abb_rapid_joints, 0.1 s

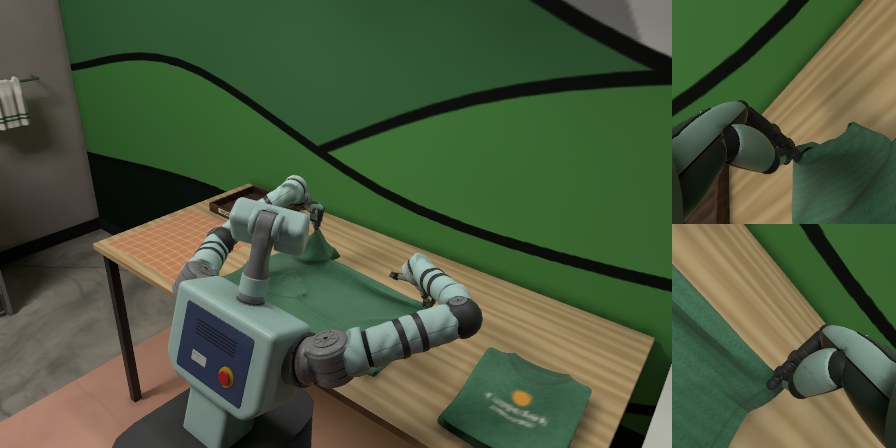R joints 114 70 -91 103 -133 70 -131, 644 -189 74, 3 0 -100, 100 1 3, 0, tips 8 41 101, 16 28 99, 2 44 107. L joints 80 59 -24 85 89 -108 64, 687 291 151, 4 0 -100, -100 -1 -4, 0, tips 10 -42 101, 17 -35 103, 3 -41 104. Torso joints 109. Base. Camera -587 -801 1020, 70 55 -45, 63 -78 3
T_ROB_R: MoveAbsJ [113.7,69.6,-91.5,103.3,-132.8,70.5,-130.8], vmax, fine, tool0;
T_ROB_R: g_MoveTo 0.0;
T_ROB_R: Set_thumb [8.4,41.4,101.4];
T_ROB_R: Set_index [16.0,27.7,98.9];
T_ROB_R: Set_middle [2.1,44.0,107.4];
T_ROB_L: MoveAbsJ [80.2,58.6,-24.0,85.5,88.6,-108.5,64.3], vmax, fine, tool0;
T_ROB_L: g_MoveTo 0.0;
T_ROB_L: Set_thumb [9.5,-41.9,101.4];
T_ROB_L: Set_index [17.5,-35.1,102.7];
T_ROB_L: Set_middle [3.1,-40.6,103.6];
Set_torso [109.3];
Set_base [0.0,0.0,0.0];

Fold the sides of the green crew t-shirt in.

T_ROB_R: MoveAbsJ [114.2,70.7,-91.5,105.6,-133.1,71.5,-130.2], vmax, fine, tool0;
T_ROB_R: Set_thumb [17.7,70.2,82.5];
T_ROB_R: Set_index [13.7,16.6,90.9];
T_ROB_R: Set_middle [4.6,26.2,96.9];
T_ROB_L: MoveAbsJ [78.8,61.9,-23.5,91.1,93.1,-111.2,68.8], vmax, fine, tool0;
T_ROB_L: Set_thumb [17.4,-69.9,82.3];
T_ROB_L: Set_index [14.6,-15.8,89.0];
T_ROB_L: Set_middle [4.4,-28.9,97.7];
Set_base [-0.1,0.0,0.0];
